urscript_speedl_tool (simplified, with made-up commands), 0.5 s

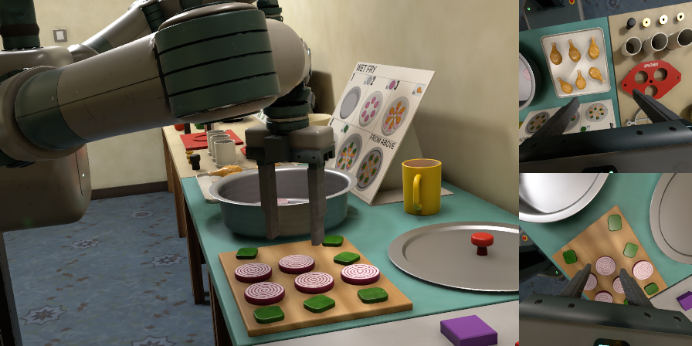R 31 322 907, 0 100 0, 84 0 -54, 69. L 23 173 1604, 0 100 0, -20 0 98, 128. Base. Camera 391, -2 24 97, 100 7 0

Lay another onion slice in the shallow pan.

right: speedl(in_tool([-0.003, 0.001, 0.065, 0.00, 0.00, 0.00]), a=5)
right: rq_move(118)
left: speedl(in_tool([0.000, 0.000, 0.000, 0.00, 0.00, 0.00]), a=5)
left: rq_move(0)
set_base([0.000, 0.000, 0.000])
